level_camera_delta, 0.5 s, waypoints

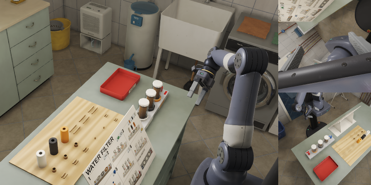R 345 888 1062, -40 68 -62, 53 72 44, 108. Base. Camera 1198, 7 64 77, 99 -10 0

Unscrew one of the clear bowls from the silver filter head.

R445544631517540453472
